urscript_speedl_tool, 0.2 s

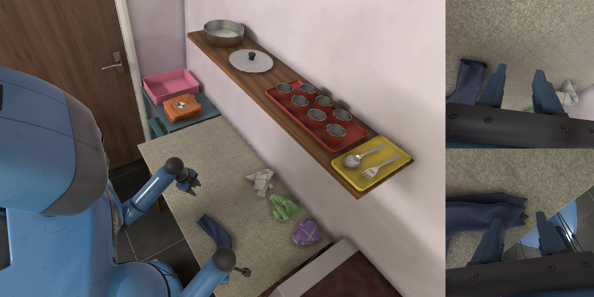R 72 1090 299, 1 100 6, -5 6 -100, 47. L -54 1021 648, 35 93 14, 41 -29 87, 40. Base. Camera 1147, 5 75 66, 100 -7 0

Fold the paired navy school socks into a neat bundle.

speedl(in_tool([0.002, -0.006, 0.058, 0.00, 0.00, 0.00]), a=5) # right
rq_move(127) # right
speedl(in_tool([0.000, 0.000, 0.000, 0.00, 0.00, 0.00]), a=5) # left
rq_move(147) # left
set_base([0.000, 0.000, 0.00])
